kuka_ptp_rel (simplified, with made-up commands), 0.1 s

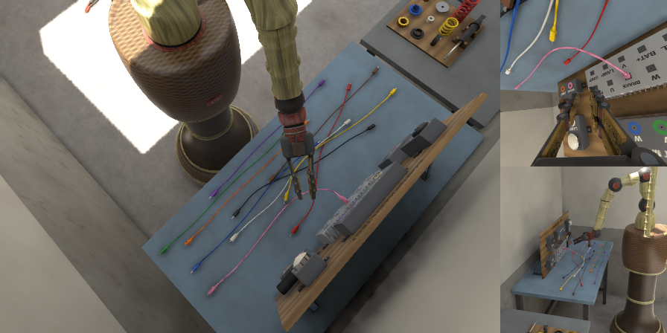R joints -23 9 88 69 50 -50 -2, 614 70 166, 80 -30 -51, 43 89 14, 24. Torso joints 422. Base. Camera 679 -134 1046, -25 12 -96, 55 83 -4

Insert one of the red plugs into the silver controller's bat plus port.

PTP_REL {A1 -0.04, A2 2.73, A3 -1.75, A4 -1.85, A5 4.43, A6 0.11, A7 -0.49}
